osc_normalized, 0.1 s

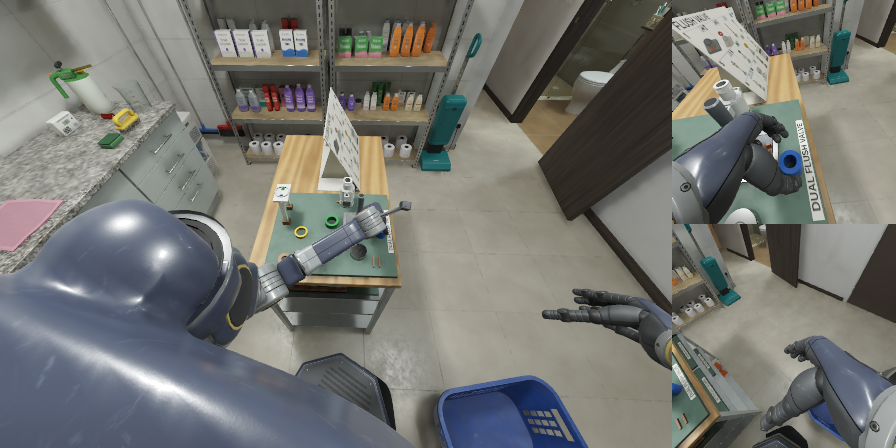R 436 -262 301, 17 57 -80, 79 -57 -23, 96, tips 15 -12 123, 21 106 124, 4 106 125, -13 107 122, -28 104 102. L 592 148 87, 30 -32 -90, -73 -69 0, 61, tips 15 -8 124, 24 -85 126, 6 -84 125, -10 -40 66, -21 -39 59. Head 32 53. Camera 102 32 726, 50 32 -80, 53 -85 -1

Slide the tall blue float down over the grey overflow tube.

[0.000, 0.000, 0.000, 0.000, 0.000, 0.000, -1.00, 0.000, 0.000, 0.000, 0.000, 0.000, 0.000, 0.000, 0.000, 0.000, 0.000, 0.000, 0.000, 0.000, 0.000, 0.000, 0.001, 0.003, -0.065, 0.000, 0.000, 0.000, -0.12, 0.000, -0.009, 0.000, 0.000, 0.019, 0.000, 0.000, 0.016, 0.000, 0.000, 0.000, 0.000, 0.000, 0.000, 0.000, 0.000, 0.000]
